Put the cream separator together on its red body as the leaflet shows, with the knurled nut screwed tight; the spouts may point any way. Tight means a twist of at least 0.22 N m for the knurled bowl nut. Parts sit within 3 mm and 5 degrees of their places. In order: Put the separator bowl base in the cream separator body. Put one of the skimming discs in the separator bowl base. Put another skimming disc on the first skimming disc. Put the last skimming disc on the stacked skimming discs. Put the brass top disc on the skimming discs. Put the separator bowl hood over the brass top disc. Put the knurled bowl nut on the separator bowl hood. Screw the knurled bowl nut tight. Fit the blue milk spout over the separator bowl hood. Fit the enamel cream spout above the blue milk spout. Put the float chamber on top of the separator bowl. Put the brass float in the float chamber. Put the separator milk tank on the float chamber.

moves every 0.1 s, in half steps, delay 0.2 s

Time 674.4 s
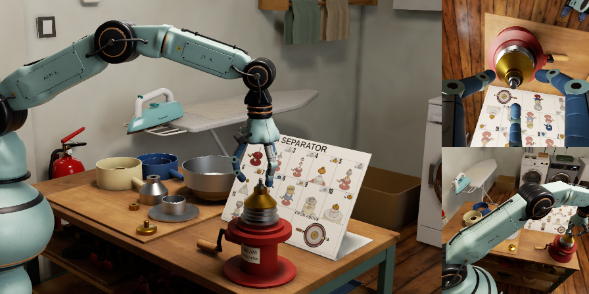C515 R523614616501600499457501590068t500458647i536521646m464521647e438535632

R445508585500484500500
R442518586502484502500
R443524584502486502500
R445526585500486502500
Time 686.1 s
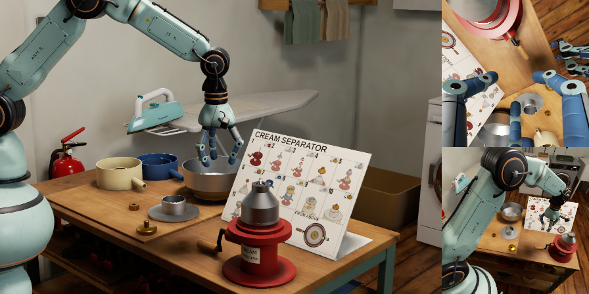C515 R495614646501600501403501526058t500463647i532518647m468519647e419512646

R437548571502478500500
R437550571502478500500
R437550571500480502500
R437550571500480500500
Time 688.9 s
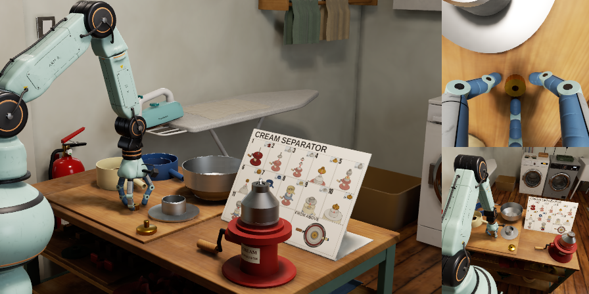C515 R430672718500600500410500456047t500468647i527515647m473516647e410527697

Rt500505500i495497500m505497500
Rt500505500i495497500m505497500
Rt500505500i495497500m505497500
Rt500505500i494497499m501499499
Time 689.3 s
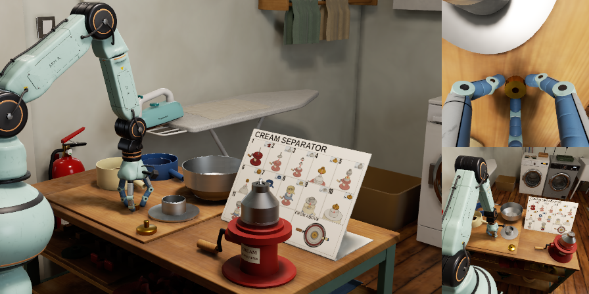C515 R430673718500600500410500456034t500474647i522512647m478513647e410528697

Rt500502499i496498498m504498498
Rt500505498i492496496m508495496
Rt500506497i491495495m511494495
Rm510494496
R500496500m510495496
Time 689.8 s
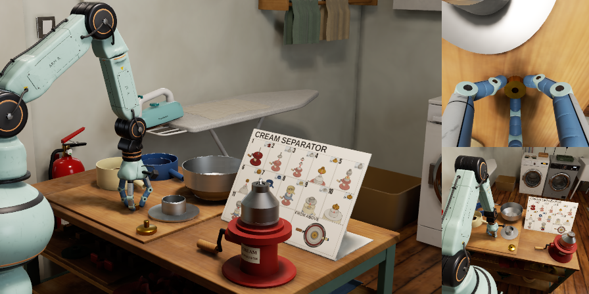C515 R430673718500600500410500456030t500477647i519511647m479512647e410528697

R502476498i492496497
R509452493
R534438479500506500500
R556434462500512500500
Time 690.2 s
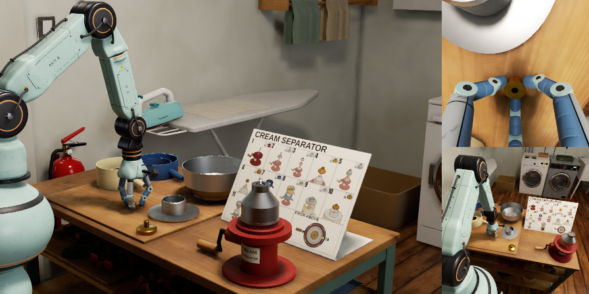C515 R430671718500600500410500456029t500477646i519511646m480512647e409527696

R572442450500514502500t500507497i490495495m511494495
R581452445498516500500t500508497i489494495m512493495
R585458444498518500500i488494495
R583458444500518500500m513493495
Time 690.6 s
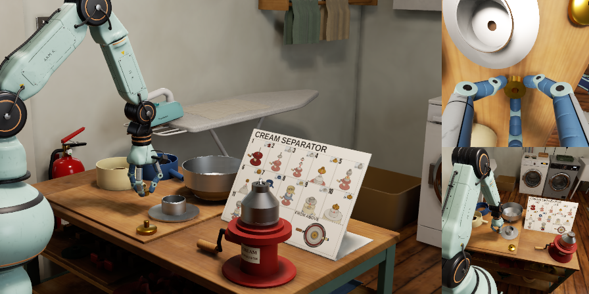C515 R441657710500600501407500462029t500477646i519511647m480512647e409518685

R583458444500518500500
R583458444498516500500
R583458444498516500500
R581458445498518498500
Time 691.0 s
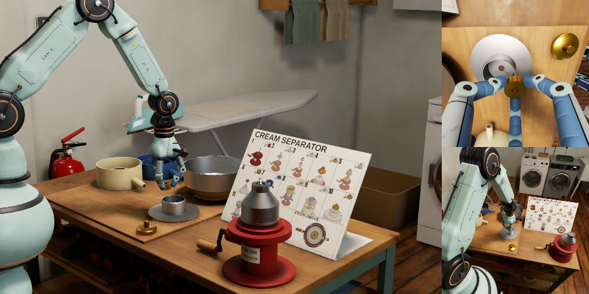C515 R459648698500600501403500476029t500477646i519511647m480512647e414515675

R581458444498518498500
R582458442500516500500
R580458437500516500500
R575458434498518500500
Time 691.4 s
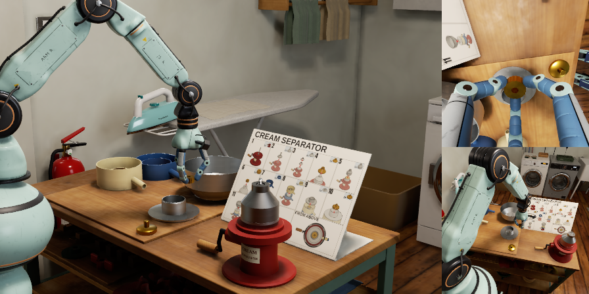C515 R478639685500600500401500488029t500477646i519511647m480512647e418516667

R569458432498518498500
R566456427500518498500
R558458422500518500500
R555458415498518500500
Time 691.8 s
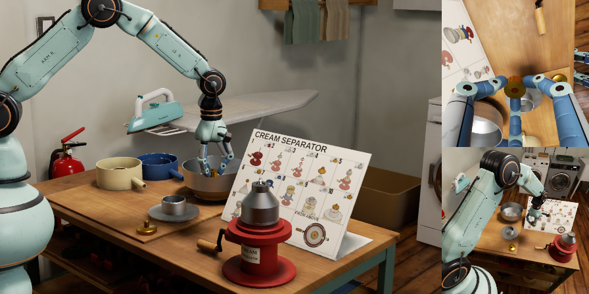C515 R494629671500600500400500502029t500477646i519511647m480512647e423518659

R549458414498516500500
R546458412500516500500
R542458411500518498500
R540460409498518498500
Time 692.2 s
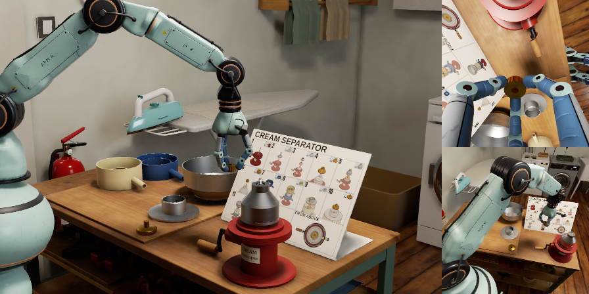C515 R506620653500600500401500515029t500477646i519511647m480512647e428521650

R540458409498516500500
R540458411500516500500
R537464417500516500500
R531472426498514500500
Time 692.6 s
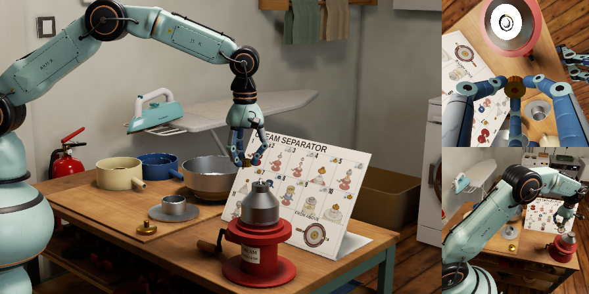C515 R515610632500600500404500528029t500477646i519511647m480512647e432525640

R524484447498510500500
R515496468500506500500
R506502487
R501502496
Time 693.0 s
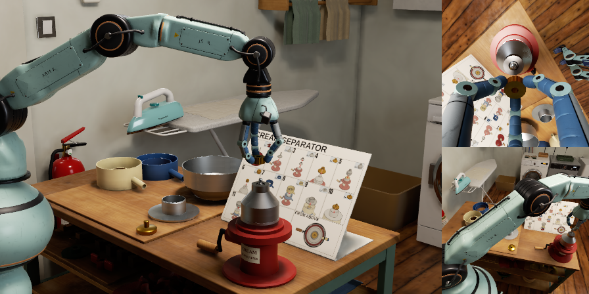C515 R522604617500600500407500538029t500477646i519511647m480512647e437534632

hold
hold
R501518496
R501534494502500500500
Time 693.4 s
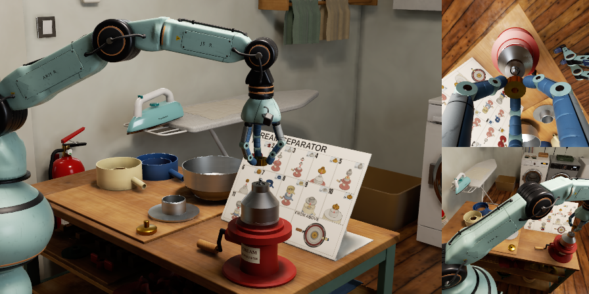C515 R523604615500600500408500539029t500477646i519511647m480512647e438536631

R501536496
R500528498502500498500
R498522502
R500516502500500500500
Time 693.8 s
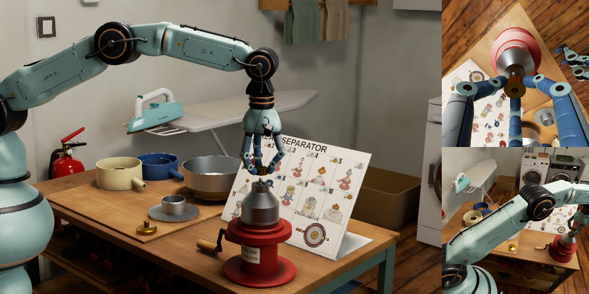C515 R523611614500600501408499539029t500477646i519511647m480512647e439537630

R500516500
R500516500
R500510500
hold
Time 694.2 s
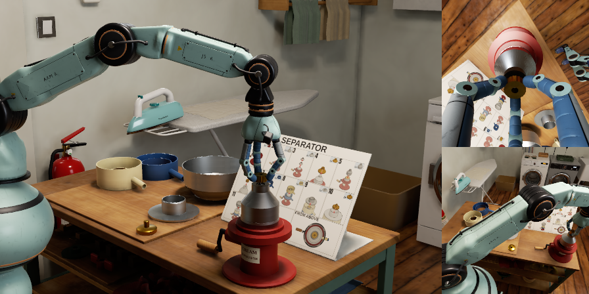C515 R523615614500600502408499539029t500477646i519510647m480512647e439538630

hold
R500504500500512500500
R500504500500526500500
R500502500500546502500
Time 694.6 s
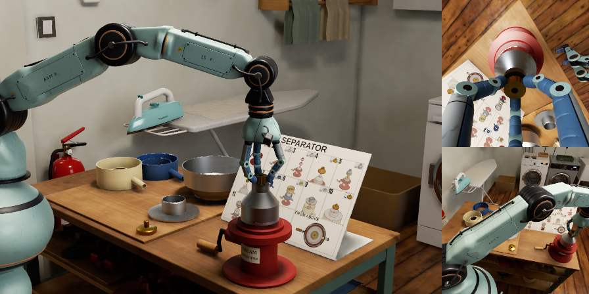C515 R523615614500600502408500540029t500477646i519510647m480512647e439538630

R500504500502568502500t500509496i489496495m512492494
R500504500502586502500
R500502500502598502500
R500502500500604502500
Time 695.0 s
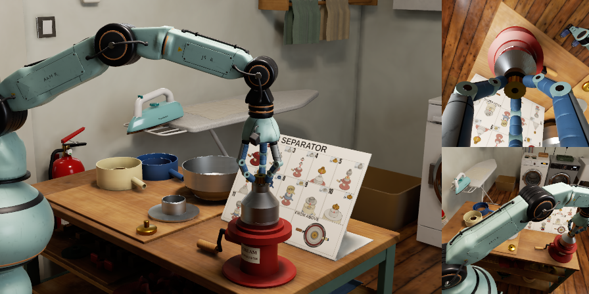C515 R523615614500600502432499573029t500478646i519510647m480512647e439538630

R498502500500604502500
R498502500502604500500
R500502500502606500500i488496495m511491494
R500502500502604502500
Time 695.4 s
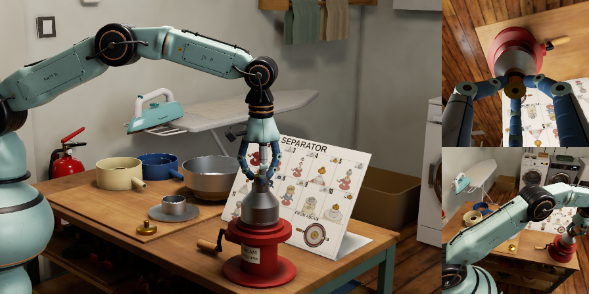C515 R523615614500600501502499600029t500478646i519510646m480512647e439538630

R500502500502602502500
R500502500502602502500
R500502500502604502500
R500502498500604502500
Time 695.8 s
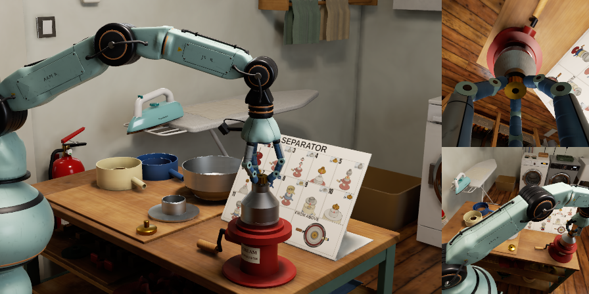C515 R523616614500600502573498569029t500478646i519511646m480512647e439538630

R500502498500602502500
R500502498502604500500
R498500498502604500500
R498500498502604502500
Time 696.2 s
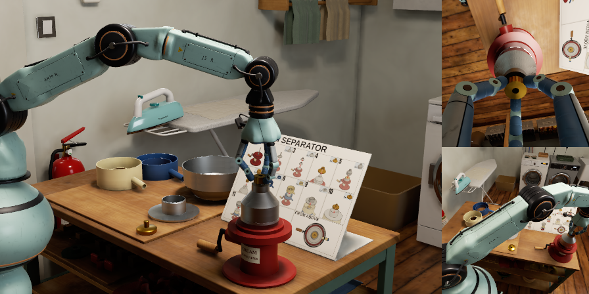C515 R523616614500600501600500496029t500478646i519511646m480512646e439538630

R500502500502604502500
R498500498500602500500
R498500498500602500500
R498500500502602502500
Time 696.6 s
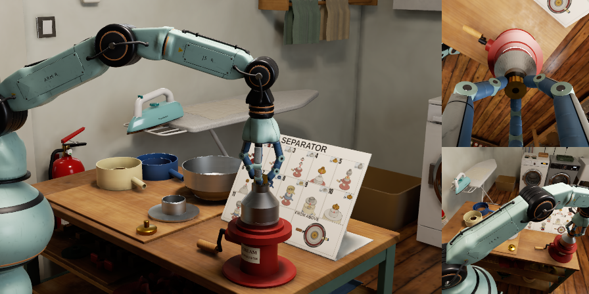C515 R523616614500600502567501426029t500478646i520511646m481512646e439539630

R498500498502604502500
R498500498500606502500
R498500500500604500500
R498500500502602500500i486497495m510491495
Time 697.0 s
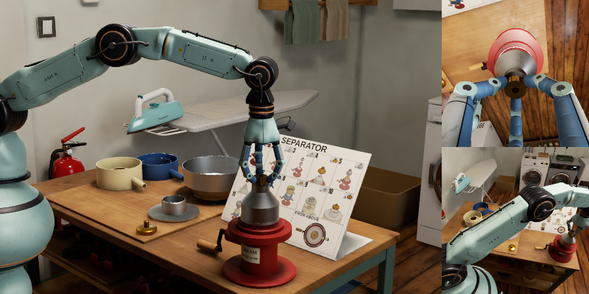C515 R523616614500600502495502400029t500478646i520510646m481512646e439538630

R498500500502602502500
R498500500500602502500
R498500500500602502500
R498500500502604500500
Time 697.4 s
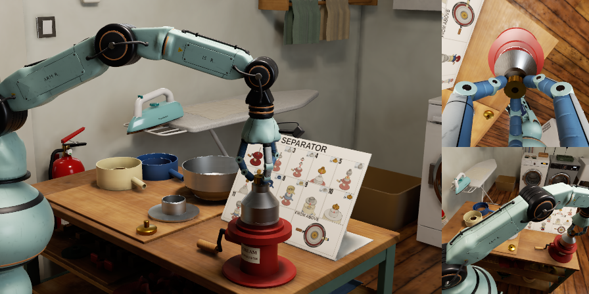C515 R523616614500600502426501433028t500477646i519511646m481511646e439538630

R498500500502596500500
R500500500500560502500
R500500500500520502500i489495496m510492496
hold
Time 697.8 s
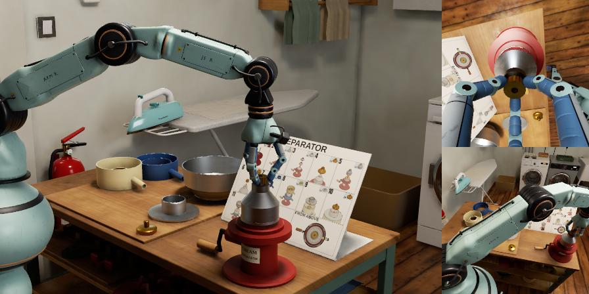C515 R523616614501600502400501498028t500477646i518511646m480511646e439538630

hold
R500502502t500507498i492496497m508494497
R500502502500496500500t500502499i497499499m503498499
R500502502500484500500t500499500i501501500m499501500
R500502502500466500500t500497500i503502500m497502500
